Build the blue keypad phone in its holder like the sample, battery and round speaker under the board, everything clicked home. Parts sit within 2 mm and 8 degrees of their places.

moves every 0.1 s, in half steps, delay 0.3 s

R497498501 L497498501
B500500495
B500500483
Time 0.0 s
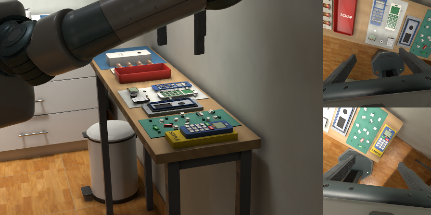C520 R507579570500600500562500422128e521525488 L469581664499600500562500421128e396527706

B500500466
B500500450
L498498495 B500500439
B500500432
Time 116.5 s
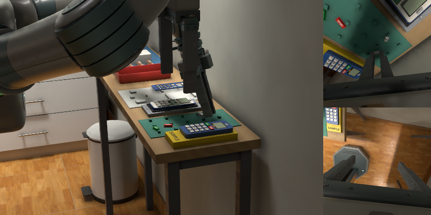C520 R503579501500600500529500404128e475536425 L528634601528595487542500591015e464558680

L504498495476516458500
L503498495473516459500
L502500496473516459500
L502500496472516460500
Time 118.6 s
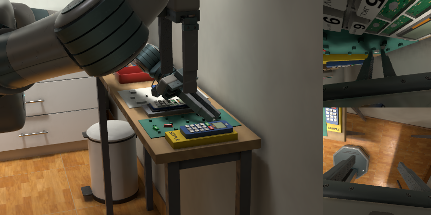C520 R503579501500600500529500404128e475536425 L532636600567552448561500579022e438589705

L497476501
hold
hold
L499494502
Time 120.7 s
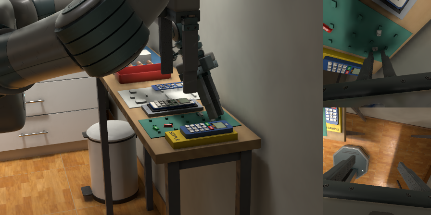C520 R503579501500600500529500404128e475536425 L533635600530592477561500579022e461555685

L496508503
L497508501
hold
hold
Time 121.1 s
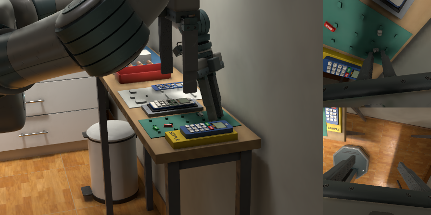C520 R503579501500600500529500404128e475536425 L532636600521597484561500579022e466552676

hold
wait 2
L496498498500500500488
hold
hold
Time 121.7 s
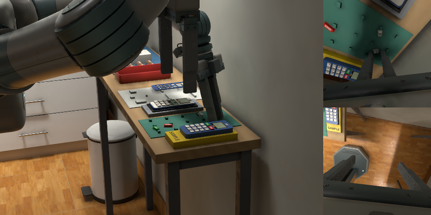C520 R503579501500600500529500404128e475536425 L532637600520597484561500579022e467553676

hold
hold
L497494501
L497490501
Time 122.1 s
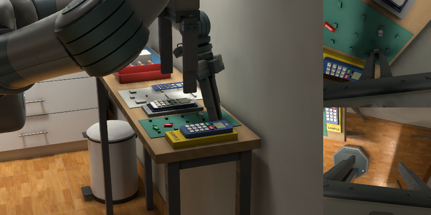C520 R503579501500600500529500404128e475536425 L532637599520597485561500579012e467553675

L493486506498496499500
L485484513498490499500
L475482526498478499500
L463480536500468500500e476468526
L457480544500460500500e473466529
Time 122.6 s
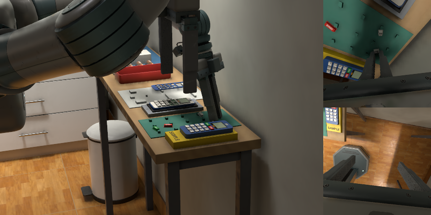C520 R503579501500600500529500404128e475536425 L532636600520597484560500580012e466552676

L452480546500456500500
L451480548500454500500
L450482549500452500500
L449484551500452500500
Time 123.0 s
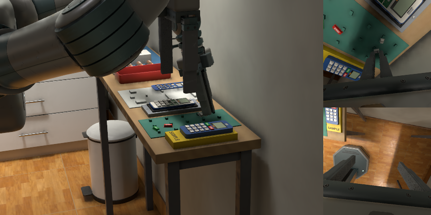C520 R503579501500600500529500404128e475536425 L526634605523597488546500589012e463548680

L450488549500452500500
L448490549499454502500
L450490549501454503500
L450492549501454503500
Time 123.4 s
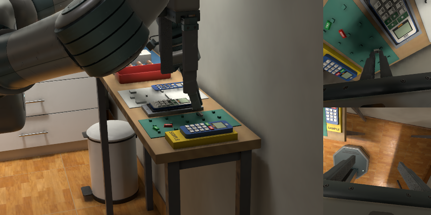C520 R503579501500600500529500404128e475536425 L519631612526596494522500598012e458544685

L450494549502454501500e476486522
L454496547500456500500e477488520
L455498543500460500500e478488518
L465500532500468500500
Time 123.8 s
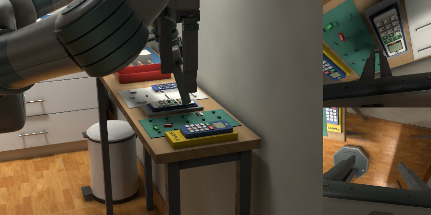C520 R503579501500600500529500404128e475536425 L512630620526597501497500600012e453541690

L476502522500478500500
L485504513
L492506507
L496506505
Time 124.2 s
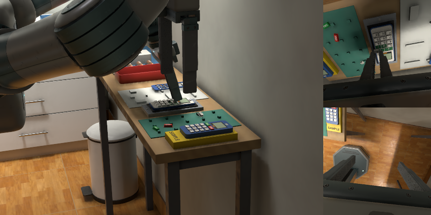C520 R503579501500600500529500404128e475536425 L505630626526596506476500597012e449539693

L497506501
hold
hold
hold
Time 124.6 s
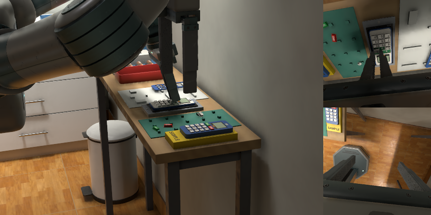C520 R503579501500600500529500404128e475536425 L504631627525596507473500596012e449540694

hold
L497502501
L496506503
L496508503
L497508501
L497506501
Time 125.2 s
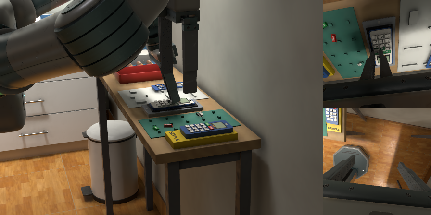C520 R503579501500600500529500404128e475536425 L504631627525597507473500596012e449540694

hold
L497500501
hold
hold
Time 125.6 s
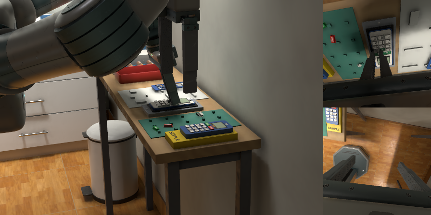C520 R503579501500600500529500404128e475536425 L504633627525597507473500596012e449541694

L497498501500500500506
hold
hold
hold
L497494501
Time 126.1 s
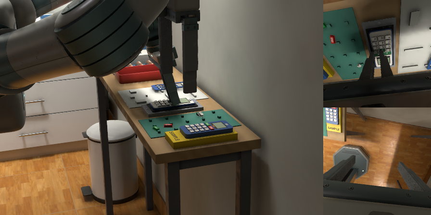C520 R503579501500600500529500404128e475536425 L504633627525597507473500596018e449541694

L497486501
L501480498500504500497
L508482493500514500500
L519486483500532500500
L534492470502554501500
L547496460502572501500e518508484
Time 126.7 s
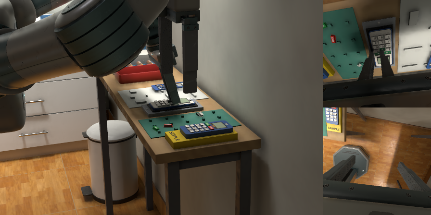C520 R503579501500600500529500404128e475536425 L504632627525597507473500596015e449540694

L553498452502584501500
L557502449503590499500
L557506449501592498500
L557512449501590498500
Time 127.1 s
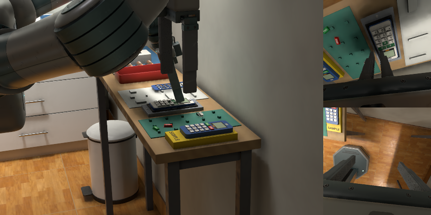C520 R503579501500600500529500404128e475536425 L509630623525597502497499600015e450541692

L553516454501584498500
L545516461502570496500e531530472
L531514472502552496500
L518510484501532498500
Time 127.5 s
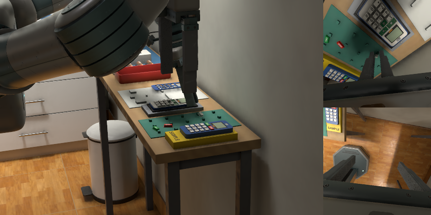C520 R503579501500600500529500404128e475536425 L518631615523597491543498590015e455544689

L505508494
L500506500
L496506503
hold
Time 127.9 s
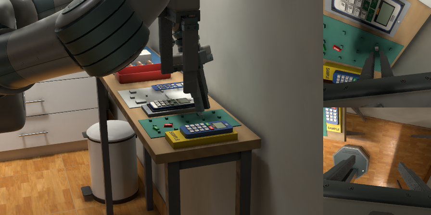C520 R503579501500600500529500404128e475536425 L524634610519597485570497571015e459548685

L496502503
hold
hold
L499498502497502501500
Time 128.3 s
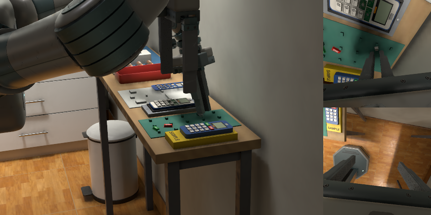C520 R503579501500600500529500404128e475536425 L524635610519597484572497570015e459549685

L499498502495502502500
L498500504495502502500
L496502503
L496504503
L495504502
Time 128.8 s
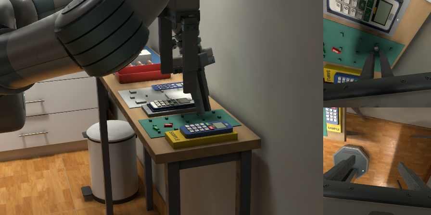C520 R503579501500600500529500404128e475536425 L524635610519597483572498569015e459550686

L494504504
L494504504
hold
hold
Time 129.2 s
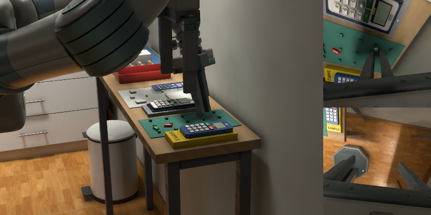C520 R503579501500600500529500404128e475536425 L524636610518597482573500569015e459551686

hold
L497498501500500500492
hold
hold
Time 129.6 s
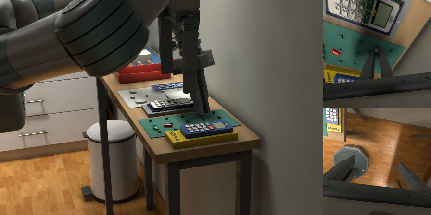C520 R503579501500600500529500404128e475536425 L524637611518597482573500569015e458551687

hold
L499496502
L499490502
L496484505498502499500
L488482507495506496500
L477480516489512490500
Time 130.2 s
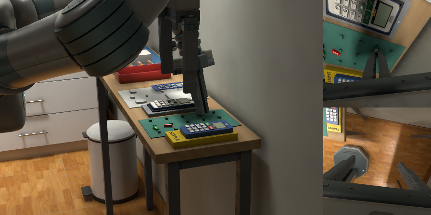C520 R503579501500600500529500404128e475536425 L524637611518597482573500569008e458551687

L465478528483520485500
L454476536477526483500
L447476541474530481500
L445476542470532479500
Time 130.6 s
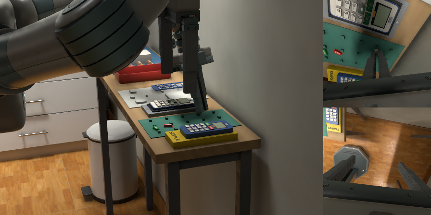C520 R503579501500600500529500404128e475536425 L523634611519596479574500567008e456551689

L444480544469534481500
L444484544466534482500
L444486544467534485500
L446490543467532485500
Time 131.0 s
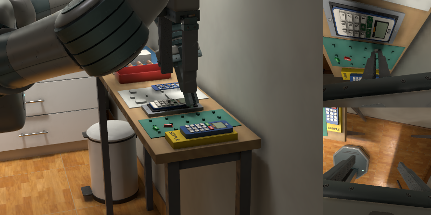C520 R503578502500600500529500404128e475536425 L516631617524590464583500555008e442556703

L450492541468530487500
L457496535474524490500
L468498525479518492500
L480502515
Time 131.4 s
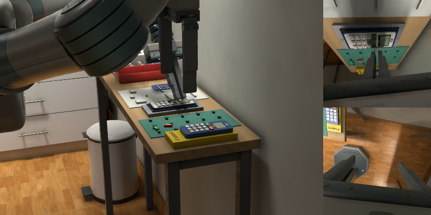C520 R503578502500600500529500404128e475536425 L507629624523580445592500539008e426565715

L488506506
L495506502498504499500e500504500
L496506500e503500499
L497504501
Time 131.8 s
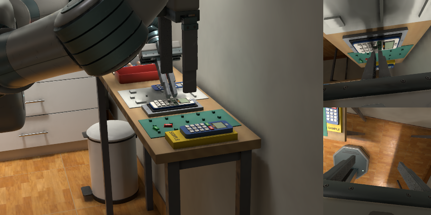C520 R503578502500600500529500404128e475536425 L502629628520571433596500529008e416573719

L497502501500500500500
hold
hold
hold
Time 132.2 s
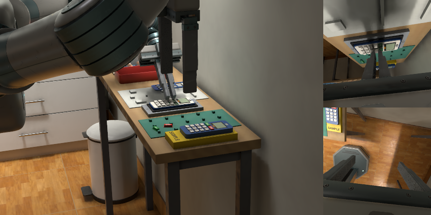C520 R503578502500600500529500404128e475536425 L501630629519571432596500527008e416573720

hold
hold
L499498497
hold
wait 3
